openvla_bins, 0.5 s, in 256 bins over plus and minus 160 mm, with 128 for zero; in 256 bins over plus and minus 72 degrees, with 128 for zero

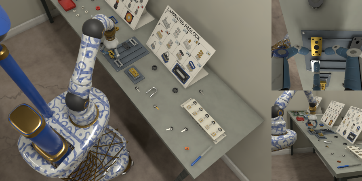R -151 -241 1566, 0 50 86, 99 -10 6, 46, tips 0 -31 133, 27 16 132, -26 15 132. Base. Camera 1285, 0 -49 -87

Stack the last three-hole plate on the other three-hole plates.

128 132 133 128 128 129 83 128 128 128 128 128 128 128 128 128 128 128 128
